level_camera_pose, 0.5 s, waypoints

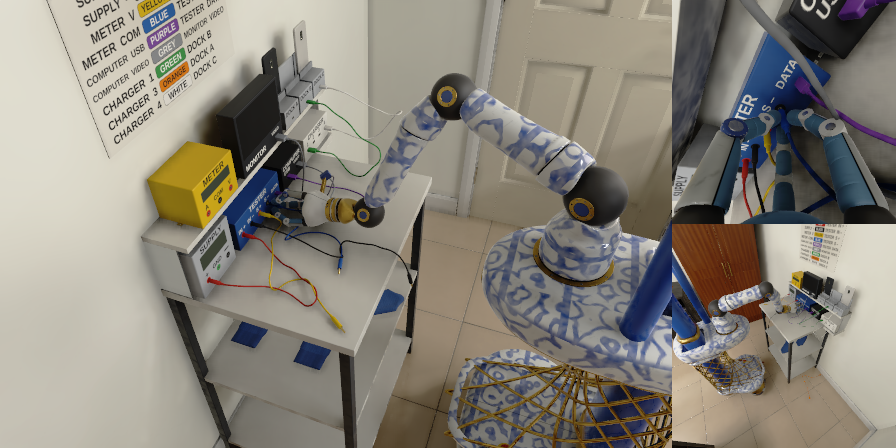R -186 893 1058, -90 20 37, 19 98 -6, 8, tips 0 -12 148, 11 6 148, -10 5 148. Base. Camera 1749, -3 67 74, 100 4 0
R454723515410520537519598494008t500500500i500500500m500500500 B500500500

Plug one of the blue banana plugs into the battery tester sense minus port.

R453723515410520537519598494014t500525486i472485479m527485478
